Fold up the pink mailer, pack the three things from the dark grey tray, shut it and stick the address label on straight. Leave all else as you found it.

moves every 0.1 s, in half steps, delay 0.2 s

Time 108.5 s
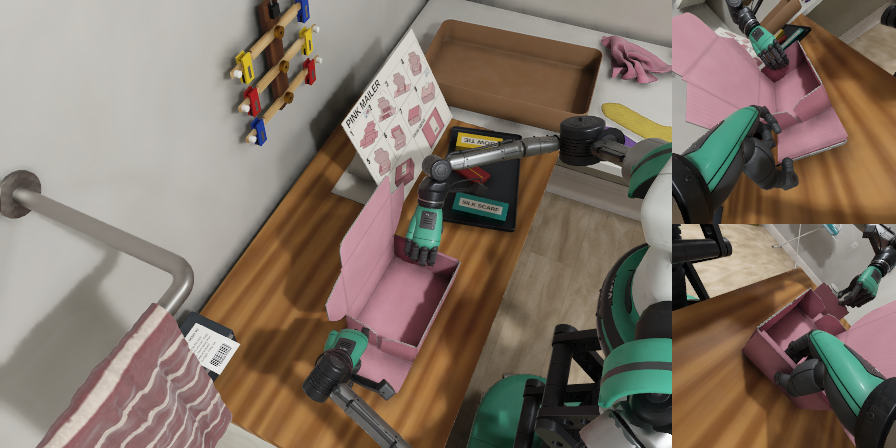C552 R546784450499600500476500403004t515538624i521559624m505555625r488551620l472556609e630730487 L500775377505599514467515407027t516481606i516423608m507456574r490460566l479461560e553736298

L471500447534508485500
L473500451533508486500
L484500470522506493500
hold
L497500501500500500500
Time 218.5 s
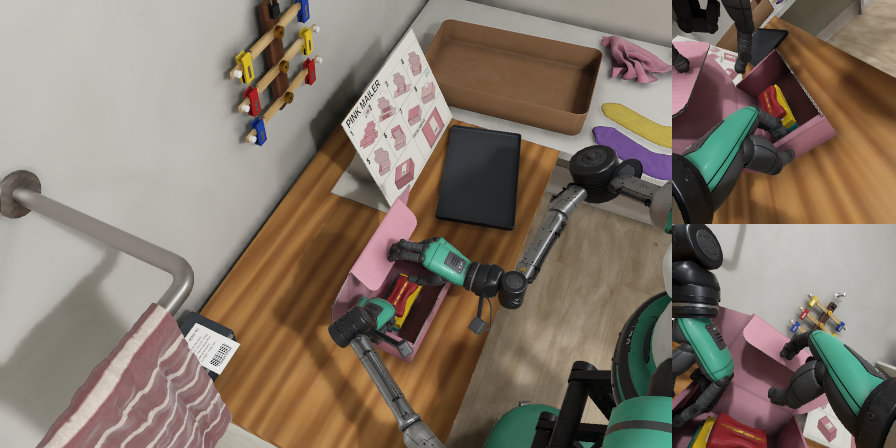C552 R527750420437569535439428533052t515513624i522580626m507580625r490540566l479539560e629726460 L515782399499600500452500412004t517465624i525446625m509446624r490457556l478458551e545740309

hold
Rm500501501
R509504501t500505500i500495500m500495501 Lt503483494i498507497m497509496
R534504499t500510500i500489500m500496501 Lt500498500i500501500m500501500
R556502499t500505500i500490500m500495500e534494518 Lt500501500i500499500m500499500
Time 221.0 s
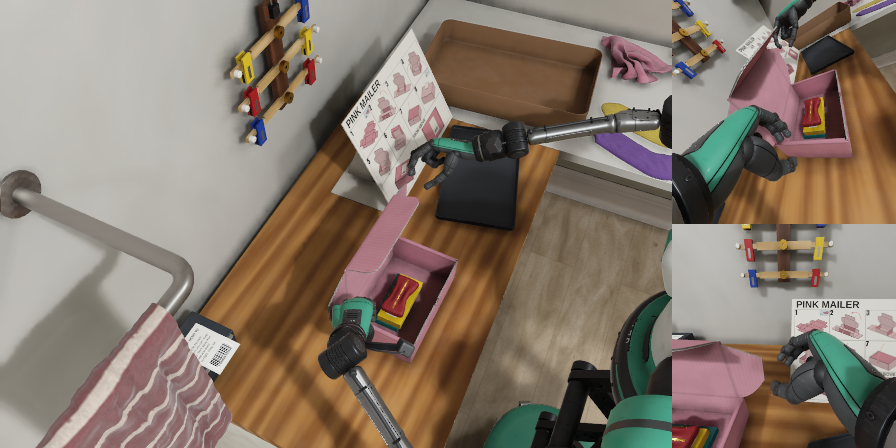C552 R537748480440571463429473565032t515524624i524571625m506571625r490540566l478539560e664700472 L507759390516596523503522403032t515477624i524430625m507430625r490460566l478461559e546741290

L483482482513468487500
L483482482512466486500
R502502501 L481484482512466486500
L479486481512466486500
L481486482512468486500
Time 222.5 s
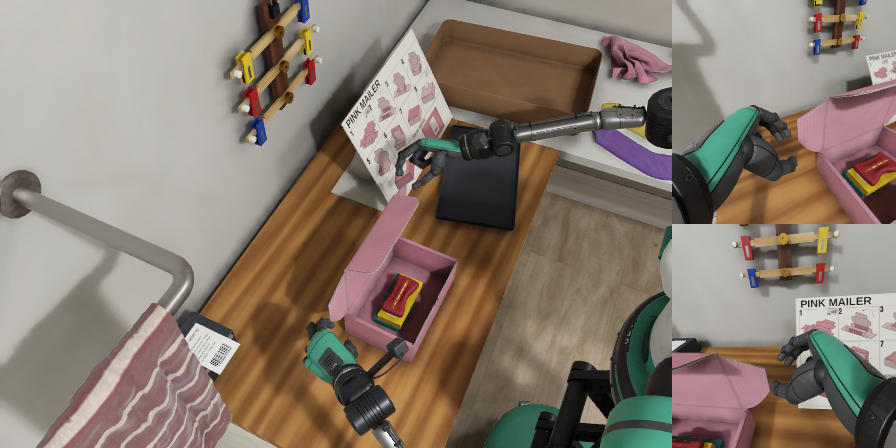C552 R535748481440570461429474565032t515524624i524571625m506571625r490540566l478539560e662700472 L491747381508576565583530454032t515477624i524430625m507430625r490460566l478461559e557748276

L470502548509472489500
L485500529
L497500508501496498500
hold
hold
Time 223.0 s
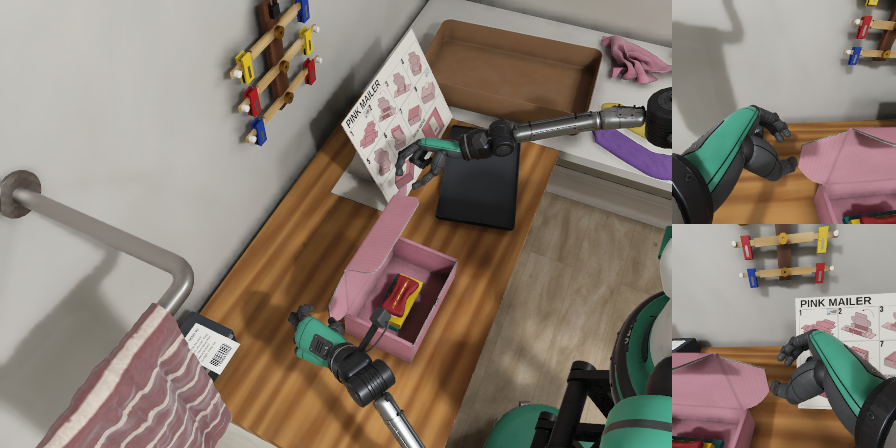C552 R534748481440570461429475565032t515524624i524571625m506571625r490540566l478539560e662700472 L484747390500570572593526475032t515477624i524430625m507430625r490460566l478461559e557752287

L500500500
hold
hold
hold
hold
hold
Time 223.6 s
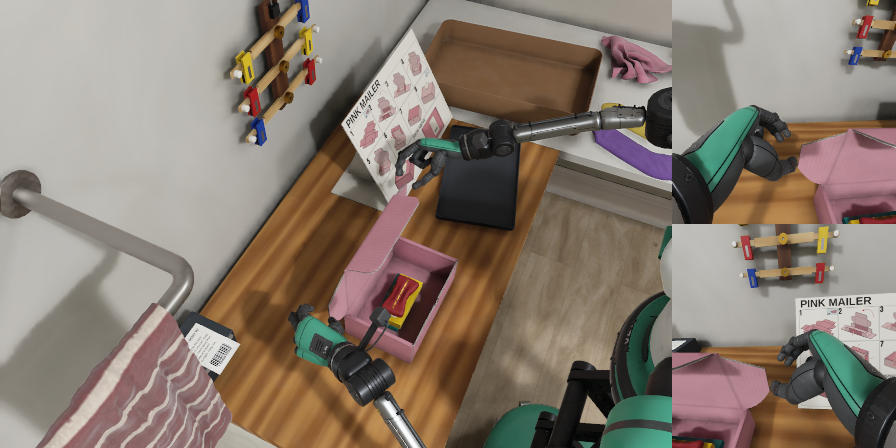C552 R535748481440570461429474565032t515524624i524571625m506571625r490540566l478539560e662700472 L484747390501570572593525475032t515477624i524430625m507430625r490460566l478461559e557752287

R500500500e506514499
Re507528497
Re509532497
Re508532496
Re505532496
Re503530495
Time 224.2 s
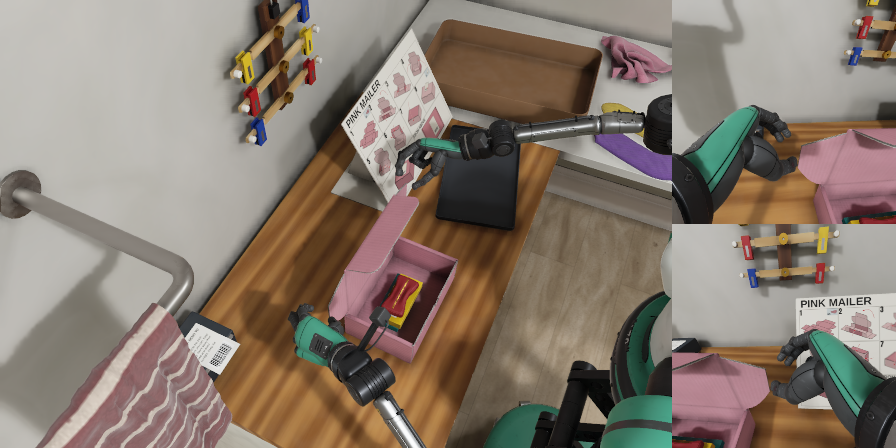C552 R535748481440570461429474565032t515524624i524571625m506571625r490540566l478539560e663705471 L484747390501570572593525475032t515477624i524430625m507430625r490460566l478461559e557752287

Re504534493
R500498500e504530493
Re503534492
R498496499e501536491
Re498542489
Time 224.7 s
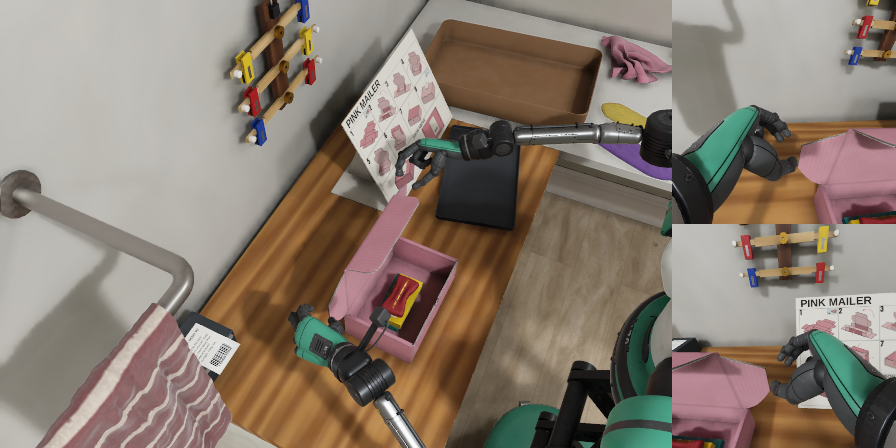C552 R535748481440570461429475565032t515524624i524571625m506571625r490540566l478539560e665714470 L484747390501570572593525475032t515477624i524430625m507430625r490460566l478461559e557752287

Re499540487
Re497544486
Re495546482
R500500500e493546481
Re496528488
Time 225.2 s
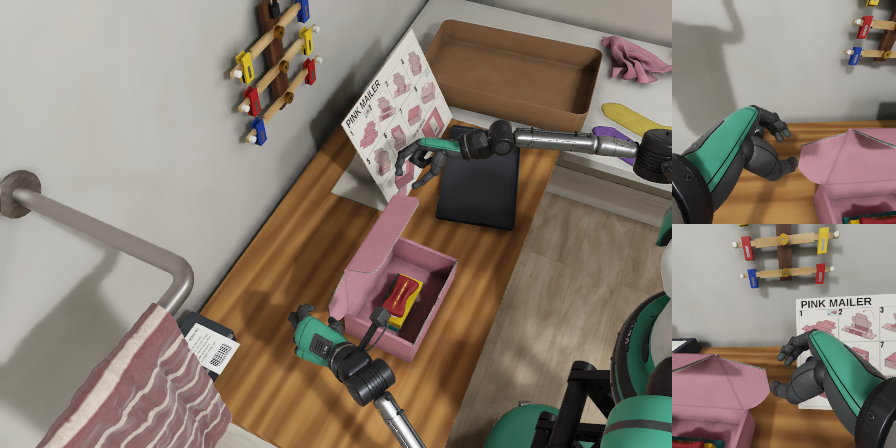C552 R535748480440570461429475565032t515524624i524571625m506571625r490540566l478539560e664725466 L484747390501570572593525475032t515477624i524430625m507430625r490460566l478461559e557752287

hold
R500498500
hold
hold
R494506484 L510506514500498500500
R487512469 L518512527500496500500
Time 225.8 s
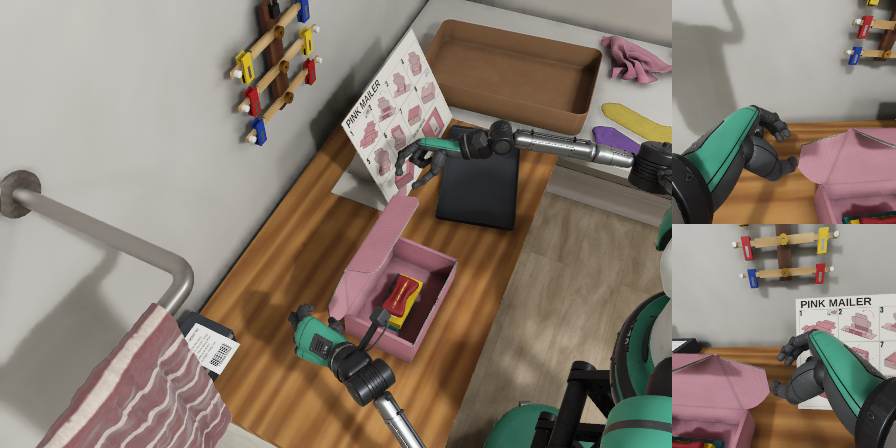C552 R534748481440570461429475566032t515524624i524571625m506571625r490540566l478539560e664729465 L484747390501570572593525475032t515477624i524430625m507430625r490460566l478461559e557752287

R481518461 L523518537500496500500
R480516462 L523516537500496500500
R481516461 L524516536500494500500
R483514464 L524514533
R490510476 L514510522
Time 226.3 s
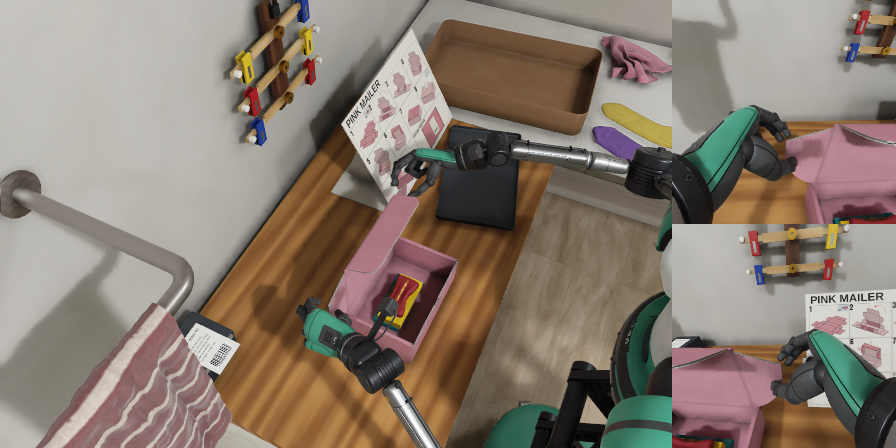C552 R531751474440570461429475566032t515524624i524571625m506571625r490540566l478539560e662732463 L488750396499570571594525477032t515477624i524430625m507430625r490460566l478461559e560755292

L506504509
hold
hold
Rt500503500i500498500m500497500 Lt500498500i500501500m499502500
Rt500506500i500496500m500495500 Lt500495500i500504500m499504500
Ri500496500m500495500 L500498500
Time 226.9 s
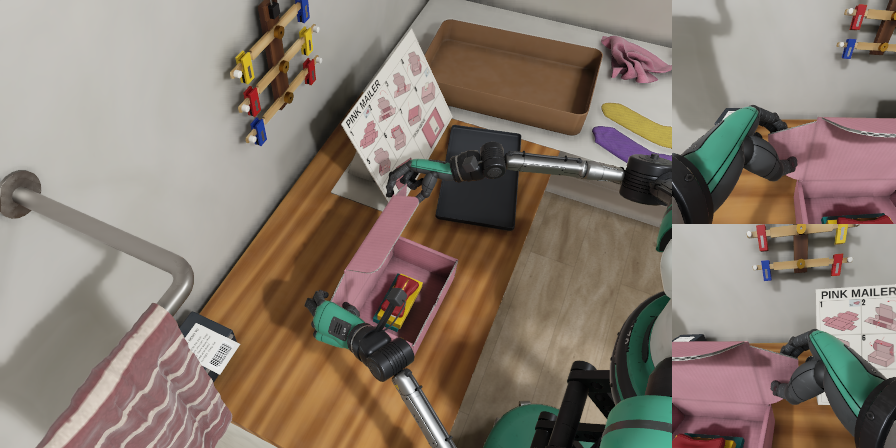C552 R529753469440570461429475566032t515524624i524570625m506571625r490540566l478539560e660735462 L491752401497570571594525479032t515477624i524430625m507430625r490460566l478461559e562757296

Rt500505500i500496500m500495500 Lt499496500i500504500m500504500
Rt500504500i500496500m500495500 Lt499496500i500504500m500504500
Rt500504500i500496500m500495500
Rt500504500i500496500m500495500 Lt500496500i500504500m500504500
Rt499500500i500496500m500495500 Lt500496500i500504500m500504500
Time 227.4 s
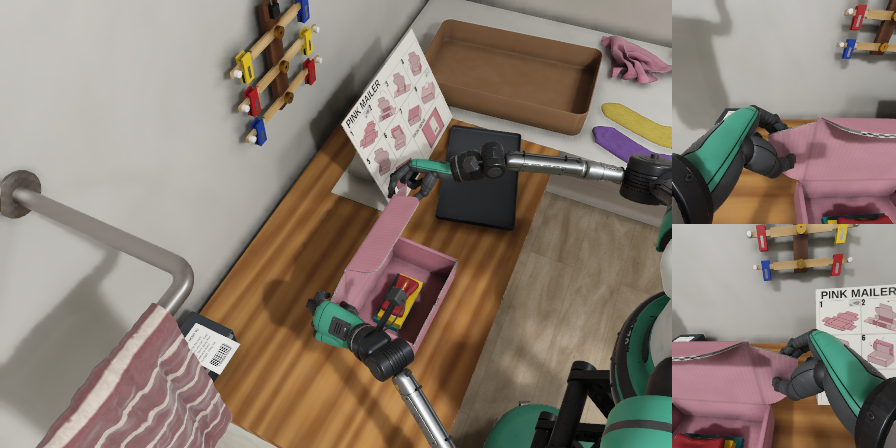C552 R529753469440570461429475566018t515531625i524564625m506563625r490540566l478539560e660735462 L491752401497570571594525479020t515470624i524436625m506436625r490460566l478461559e562757296

Rt500499500i500496500m500495500 Lt500496500i500504500m500504500
Ri500495500m500495500 Lt500496500i500504500m500504500
Ri500495500m500495500 Lt500498500i500504500m500504500
Ri500495500m500495500 Lt500501500i500504500m500504500
Ri500495500m500496500 Lt500502500i500504500m500504500
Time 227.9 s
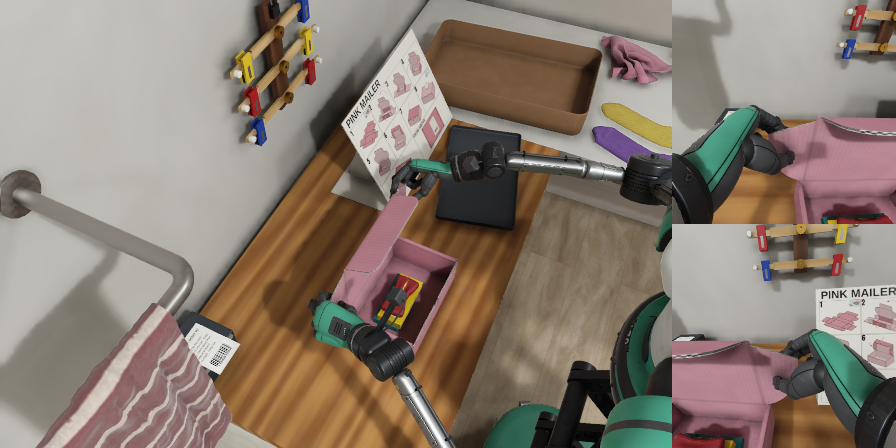C552 R529753469440570461429475566011t515531625i524559625m506556626r490540566l478539560e660735462 L491752401497570571594525479010t515466624i524441625m506441625r490460566l478461559e562757296

Ri500495500 Li500504500m500504500
Rt500506499i500498499m500498499 Li500504500m500504500
Rt501517495i498494497m499493496r500501498l501500498 Lt500496499i499501500m500501500
Rt500506500i500499500m500499500r500501500l501500500 Lt501485495i498505497m500505497r500500498l501500499
Rt501509497i499496499m500495498r500500499l501500499 Lt503473490i497511495m499510494r500500497l501500497
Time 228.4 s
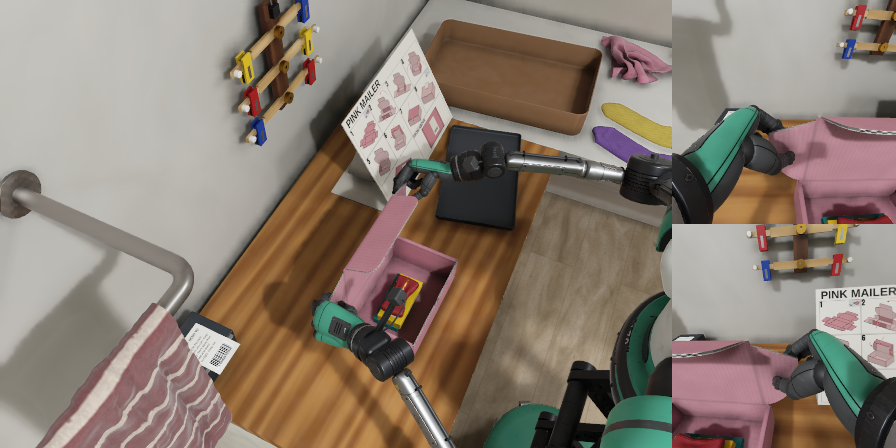C552 R529753469440570461429475566003t515533624i524551625m506550625r490540566l478539560e660735462 L491752401497570571594525479005t515467624i524447625m506447625r490460566l478461559e562757296

R500498500t502520492i498490496m499489494r500500498l500500498 Lt504467484i497515493m499515491
Rt504532484i496483492m498483489r500500497 Lt504470485r500500497
Ri496485492r500500497l501500497 Lr500500497l501500498
Ri496485493m501484490r500500497 Ll501499498
Ri498484492r500500497l501501498 Lt503470485i492514493r500500497l501499498
